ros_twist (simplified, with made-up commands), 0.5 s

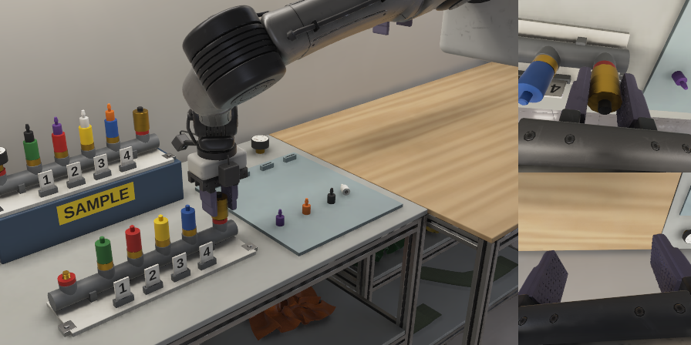R 380 -202 1057, 0 0 -100, 0 100 0, 94. L 349 418 848, 0 0 -100, -22 -97 0, 31. Base. Camera -408 1152 1428, 60 -67 -44, -75 -66 -1

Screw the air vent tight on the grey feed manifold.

right_twist: {linear: {x: 0.000, y: 0.000, z: 0.000}, angular: {x: 0.00, y: 0.00, z: 0.00}}
right_gripper: {position: 0.094}
left_twist: {linear: {x: 0.000, y: 0.001, z: 0.000}, angular: {x: 0.01, y: -0.01, z: -0.02}}
left_gripper: {position: 0.042}
cmd_vel: {linear: {x: 0.000, y: 0.000}, angular: {z: 0.000}}
